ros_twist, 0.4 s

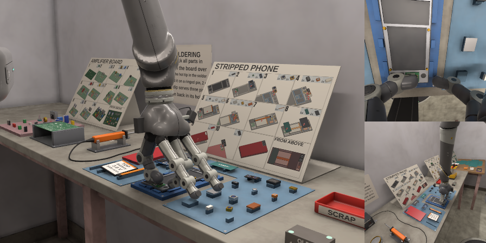R 449 81 19, 3 -9 -100, 36 -93 10, 25, tips 0 -25 156, 30 125 157, 0 23 160, -30 125 157. Base. Camera 204 -671 308, 35 92 -19, 94 -35 0

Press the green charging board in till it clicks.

twist: {linear: {x: -0.002, y: 0.000, z: -0.024}, angular: {x: 0.00, y: 0.00, z: 0.00}}
gripper: {position: 0.025}
thumb: {thumb_x: 0.000, thumb_y: 0.001, thumb_z: 0.002}
index: {index_x: 0.000, index_y: 0.000, index_z: 0.000}
middle: {middle_x: 0.000, middle_y: 0.000, middle_z: 0.000}
ring: {ring_x: 0.000, ring_y: 0.000, ring_z: 0.000}
cmd_vel: {linear: {x: 0.000, y: 0.000}, angular: {z: 0.000}}
